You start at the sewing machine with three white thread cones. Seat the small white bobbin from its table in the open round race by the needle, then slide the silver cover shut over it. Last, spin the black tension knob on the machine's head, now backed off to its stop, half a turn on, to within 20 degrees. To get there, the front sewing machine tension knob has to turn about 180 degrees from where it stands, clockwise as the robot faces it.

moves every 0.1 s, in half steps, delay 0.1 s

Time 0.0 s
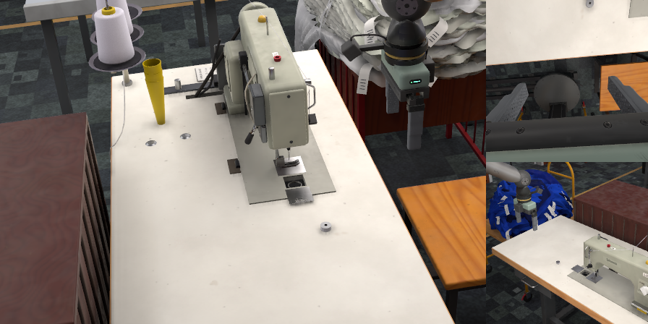C533 R551681542500600500486500599110e632582530

hold
R493516504499500507500
R479542510496498518482
R469562514496498527500
R465572516495498531485
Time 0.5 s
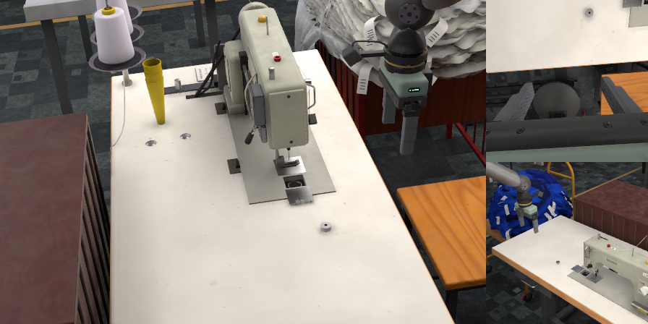C533 R548687543491600498485501599092e631582531

R462574519495496534500
R461576520493496535484
R461576520493496535500
R461576523495498537485
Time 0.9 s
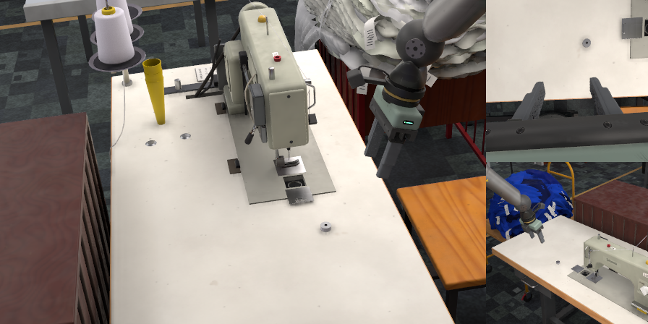C533 R540704547466594493483501598061e625586538

R458574523495498537500
R456572524493496535500
R455566523495496534500
R454558524495498534500
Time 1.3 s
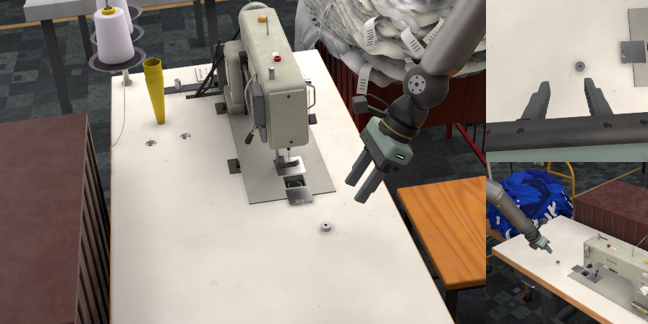C533 R531721552444582488480501598046e620599565

R458548520496498527500
R466536517496500516497
R477522509497500509500
hold
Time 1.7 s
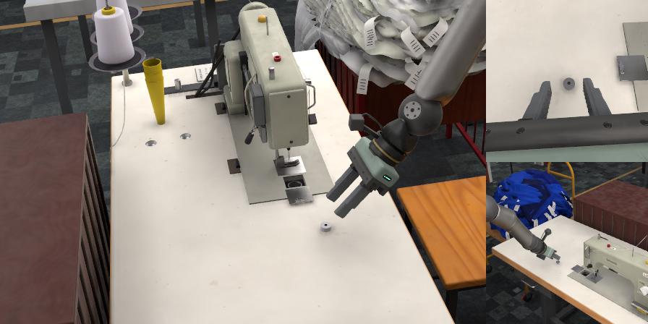C533 R522730556431571485479500598043e619620588

R499502501
hold
hold
hold
R493514499500500500497
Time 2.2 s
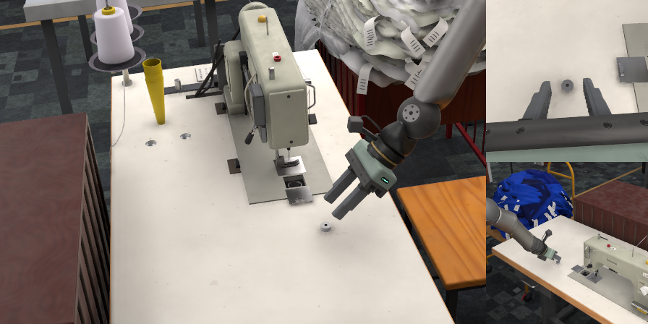C533 R522731557431571485479500598043e619623590

R484528496
R482530496500500500495
R484526496500500500492
R489520497
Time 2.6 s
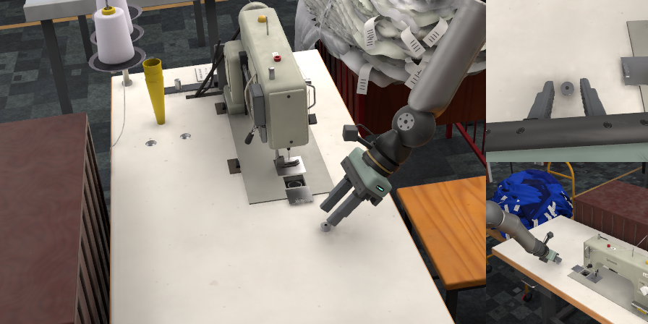C533 R519736556431571485479500598035e615627590

R490516499
R496508499
hold
hold
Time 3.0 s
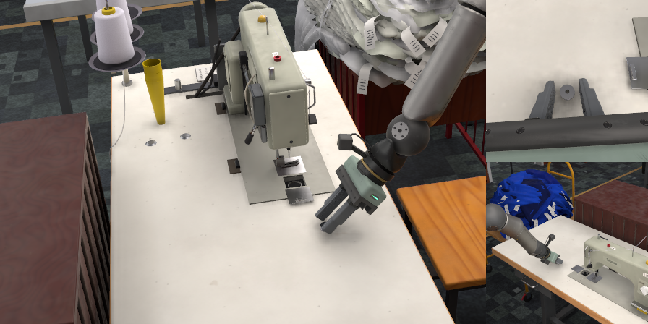C533 R517739555431571485479500598032e613631590

R500500500500500500485
hold
hold
hold
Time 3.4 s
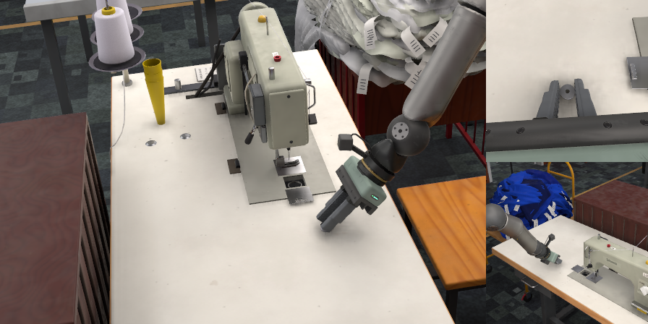C533 R517739555431571485479500598020e613631590

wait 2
R497478506500508500500
R496460513500518500500
R493462527500526500500
R488476541500534500500
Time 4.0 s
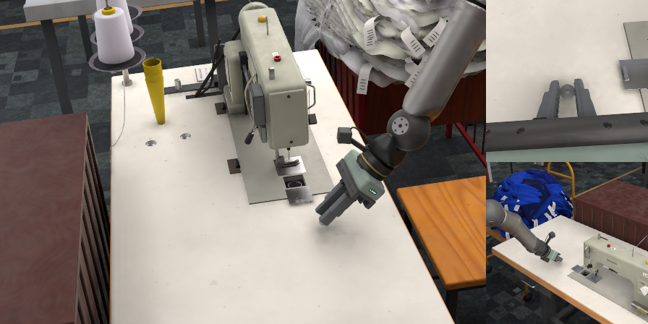C533 R517735557430571490486500599020e613626587

R485488550500536500500
R485496552500536500500
R485500555501538499500
R485500555501538499500
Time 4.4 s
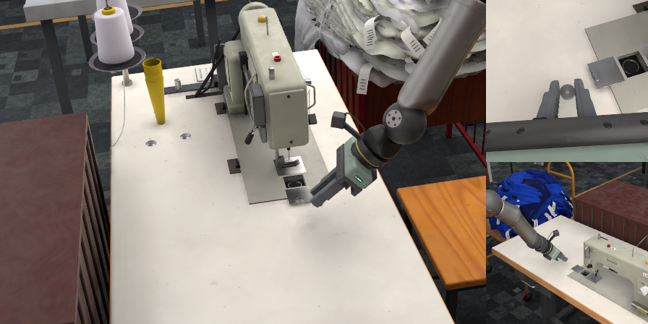C533 R514732567430571508512501599020e610620580

R485500555500538500500
R486500557501538501500e476504473
R485502552500538500500e476508473
R485502555500536500500e473512473
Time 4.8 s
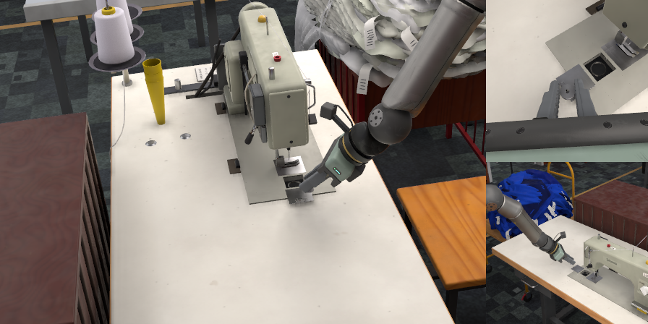C533 R510732580435571529541500591020e604619572

R482506558501528499500e477516483
R482512558501518499500
R483518548500508500500
R486520534
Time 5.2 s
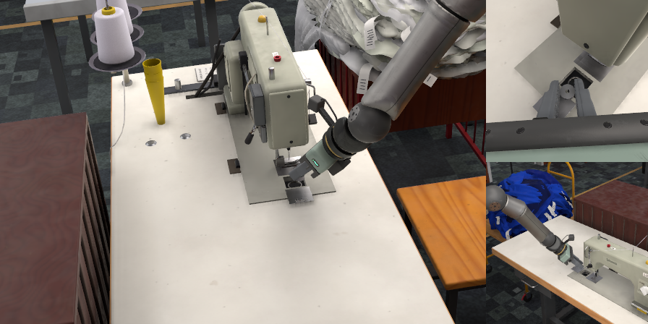C533 R507733592443571542559500581020e599623569

R492514517
hold
hold
hold
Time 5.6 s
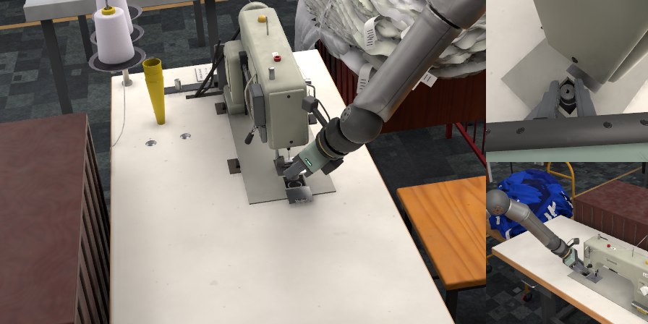C533 R504736597444571542560500580020e598627570

R501510501
R501518501
R500522500
R500518500
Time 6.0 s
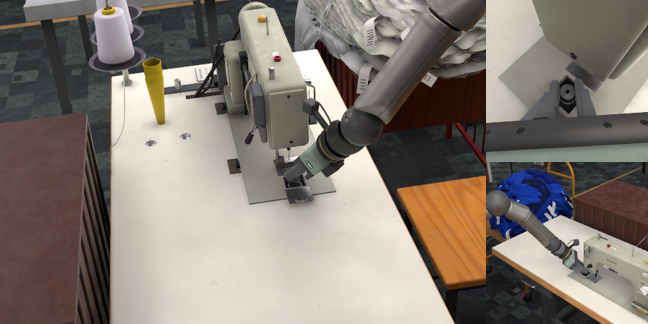C533 R505738597444571542560500580020e598628571

R500514500
R501512499
hold
hold
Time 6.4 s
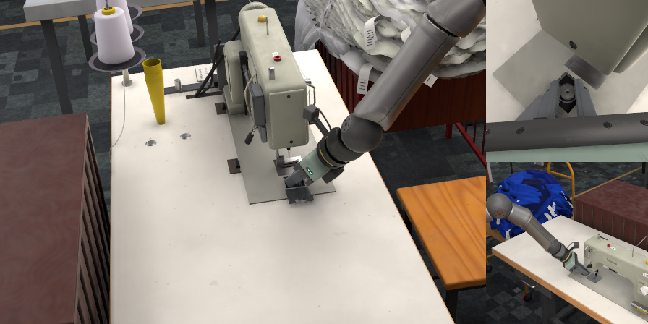C533 R505741597444571542560500580020e597631572

hold
R500500500500500500504
hold
hold
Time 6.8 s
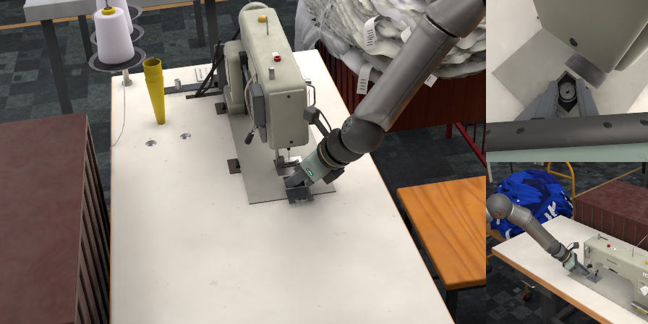C533 R505742597443571542560500580024e597631572

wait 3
R500484500
R500468497500500500497
R503466477
R504472456500500500487e504472482
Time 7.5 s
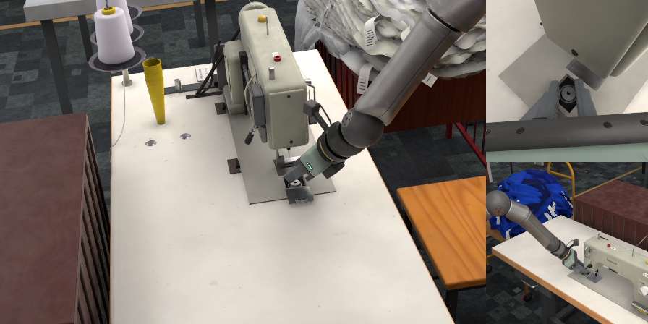C533 R505737596443571542560500580021e597628570

R506482433e500478477
R506494422500500500495e493486470
R505506426e487496473
R505512443e487502479
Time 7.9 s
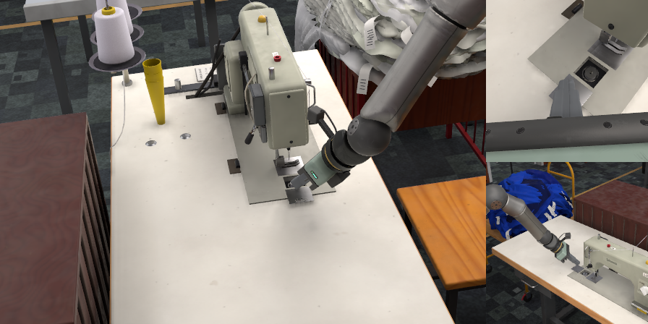C533 R506734581443571542560500580000e597623565

R505522466e487512490
R501526484e489520500
R500518497
hold
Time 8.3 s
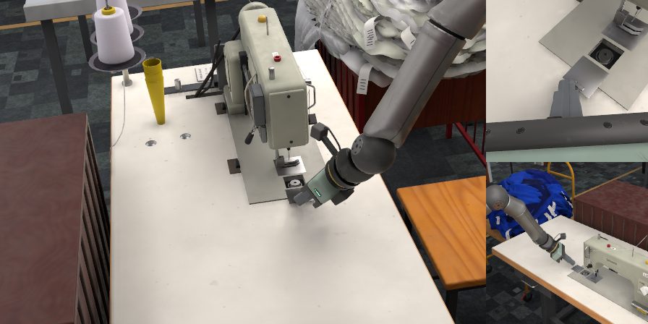C533 R507739575443571542560500580000e595625563

hold
R497500511
R497500523
R496500530
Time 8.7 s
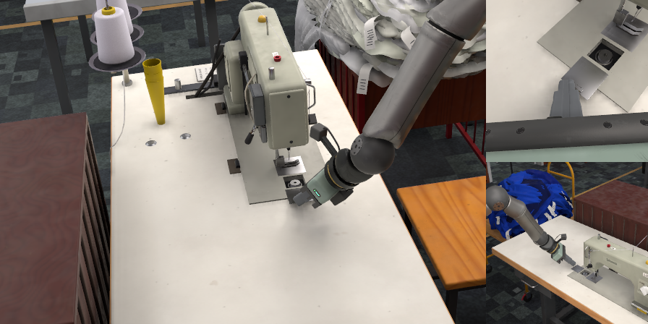C533 R507739576443571542560500580000e594626563

R496500533
R496500535
R496500535
R496500533
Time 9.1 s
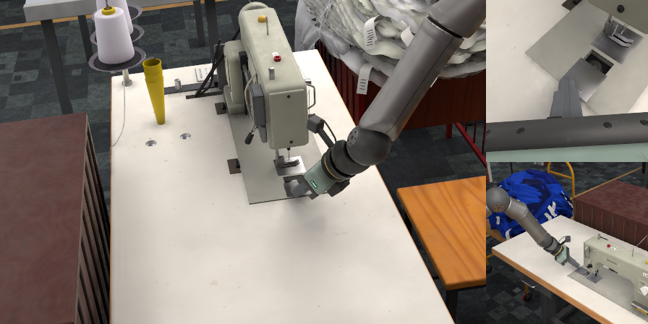C533 R506739584443571542560500580000e595627565

R496500527
R497500523
R499500516e503504511
R500500508
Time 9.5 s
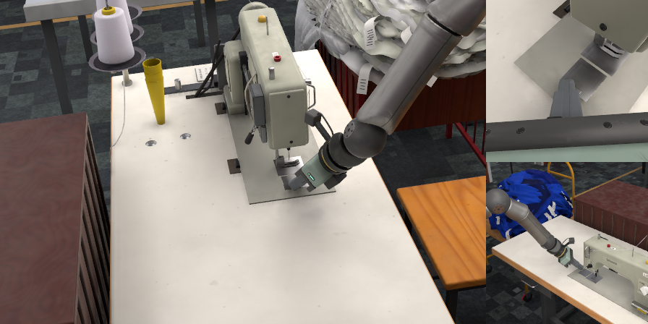C533 R505739589443571542560500580000e596627567

hold
R500500503
hold
R501496501
R504482499493496499500
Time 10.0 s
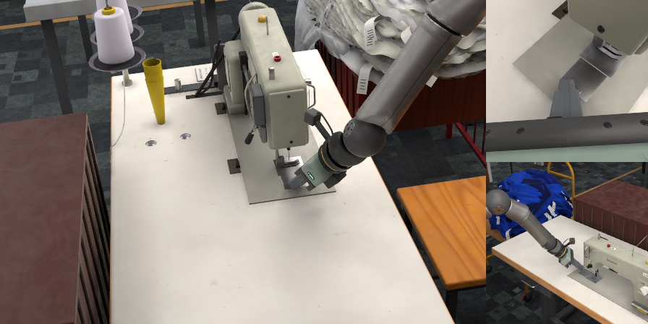C533 R505739589443571542560500580000e596628568

R508466494484490499500
R517464491476486499500
R524468498469484497500
R530474507465484499500
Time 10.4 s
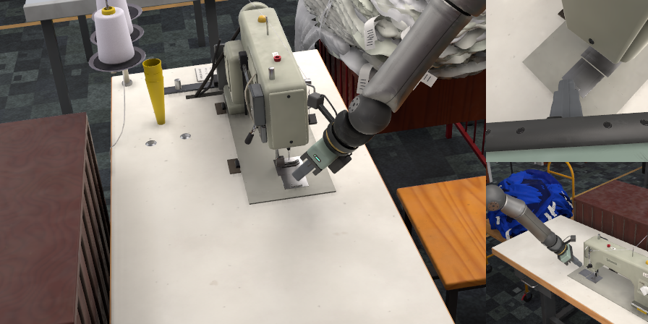C533 R508732588441576527553511584000e602621570

R534478508465486502510
R540482514465488502506
R543482517463490503500e534486522
R543482517465494507507e544496541
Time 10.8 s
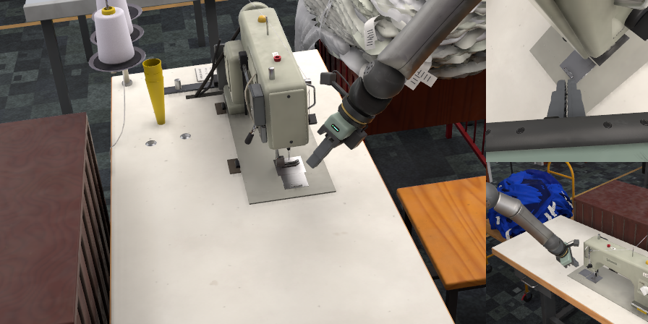C533 R516727591439579500544534583002e610615575

R545482519466498512513e556504557
R543482525466500517500e567514569
R538482529469504523505e573524574
R531482534476506527500e577534576
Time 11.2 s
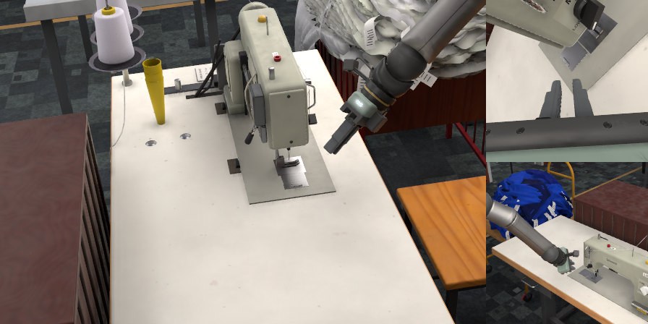C533 R525723596431570480539559571020e622615587

R524484535479508530505
R517486537483510531500
R513488538486512534504
R507490538489510534500
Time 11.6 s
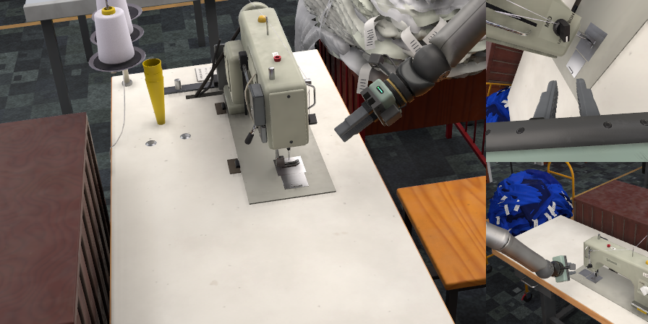C533 R530720604416548476527576559029e639624603

R503490537490510535500
R497490534493510535500
R495492534493510535500
R485494527495510537500
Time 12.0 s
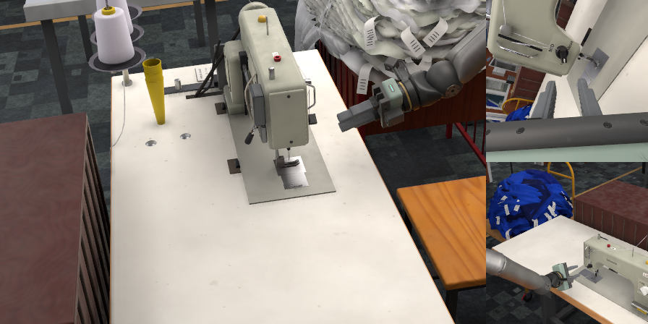C533 R530717612404523481510585552029e651640613

R478496520496508535500
R469496512497506523500
R463498503499504510500
R475498500500502506500
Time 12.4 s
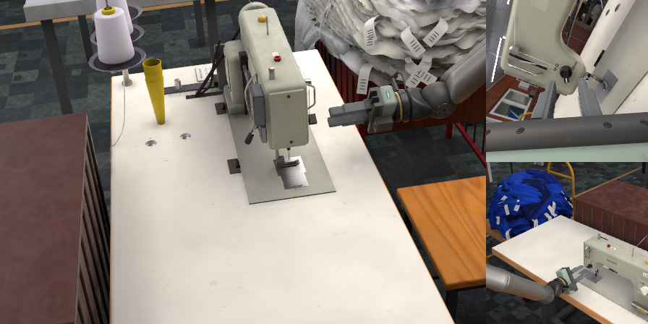C533 R525716616401502486494587549029e652656617

hold
hold
hold
R489500497500500500497
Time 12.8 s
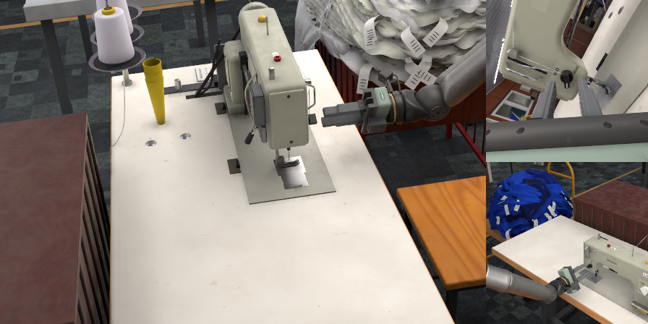C533 R523716616401500486493587549029e650658617

R479500496500500500495
R476500496
R480500497
R483500497
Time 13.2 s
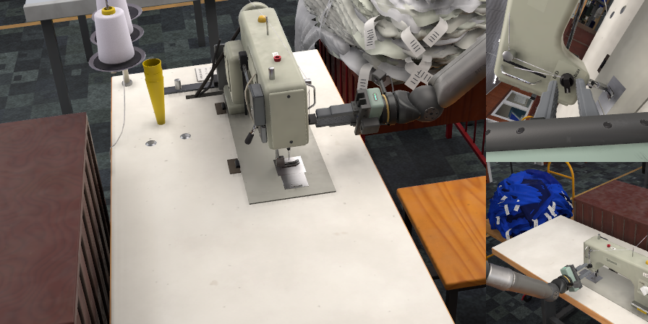C533 R518716615401500486493587549024e647659616

R487500499
R493500499
R499500499500500500497
R500500500500500500497
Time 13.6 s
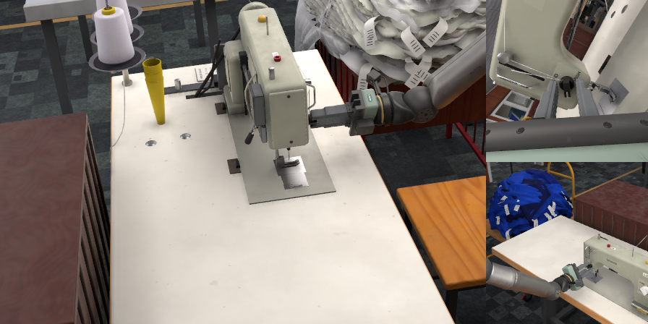C533 R516716615401500486493587549023e645659616

R500500500500500500487
hold
R500500500500498500497
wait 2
R500500500479498496505
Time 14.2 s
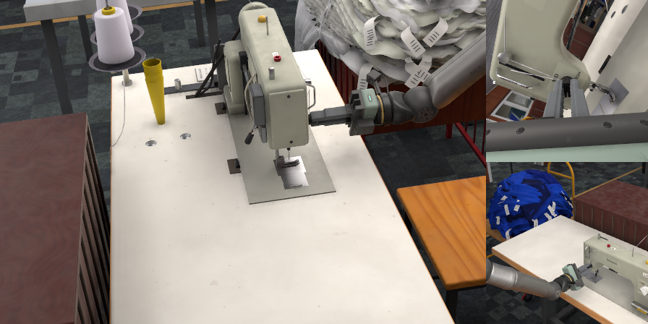C533 R516716615401500486493587549009e645659616

R500500500453498493500
R500500500426498489500
R500500500408498488500e507504501
R500500500401498487500
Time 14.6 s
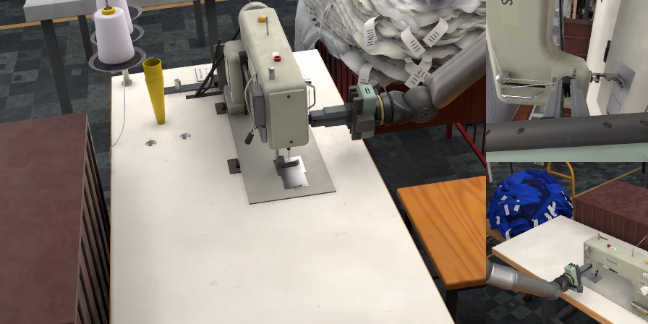C533 R516716615401500486499600509009e645659616

R500500500398500487500
R500500500398500487500
R500500500398500487500
R500500500398500487500
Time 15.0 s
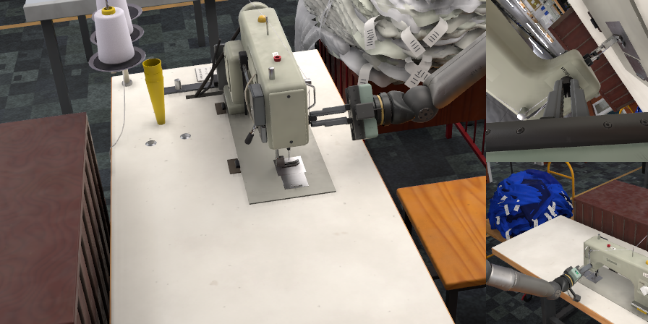C533 R516716615401500486509577437009e645660616

R500500500398500487500e506510503
R500500500398500487500
R500500500398500487500
R500500500398500487500
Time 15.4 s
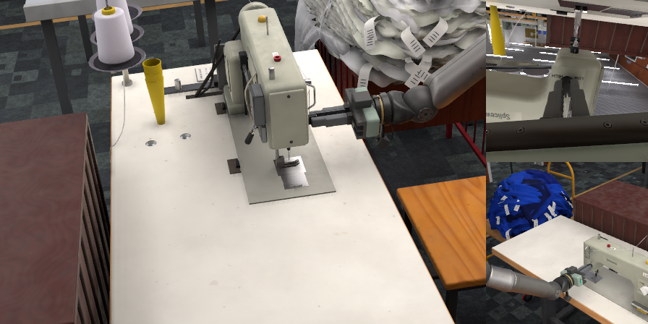C533 R516716615401500486514510401009e646661616

R500500500398500487500
R500500500398500487500
R500500500401500487500
R500500500419500488500
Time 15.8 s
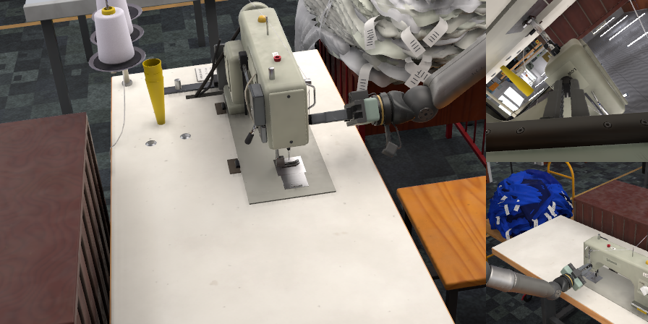C533 R516716615401500486511437423009e646661616

R500500500443500492500
R500500500470500496500
R500500500490500499500
hold
